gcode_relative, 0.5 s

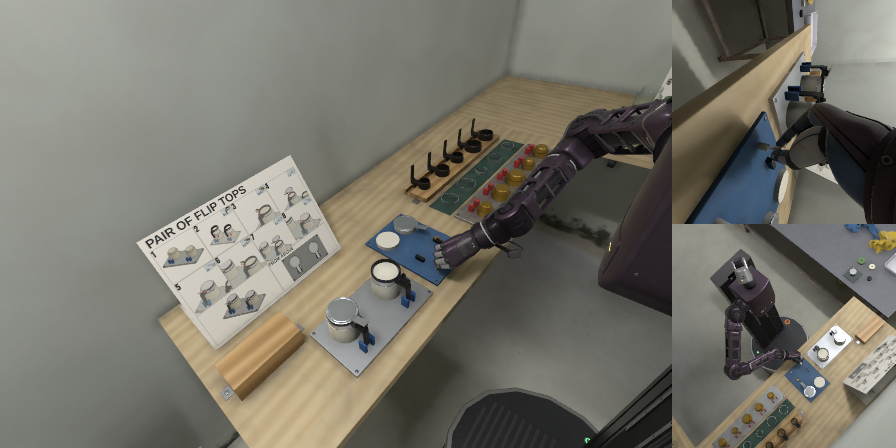R 408 -76 843, 67 -9 -74, 13 99 0, 0, tips 13 31 105, 14 48 106, 5 37 59, -8 34 52, -17 33 47. Base. Camera 150 488 1512, 56 -51 -65, -74 -66 -12

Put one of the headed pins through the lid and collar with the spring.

G91 G1 X0.5 Y0.4 Z10.1
M100 (middle) 0.0 0.1 -1.5
M100 (ring) 0.1 0.4 -1.2
M100 (little) -0.2 1.0 -0.7
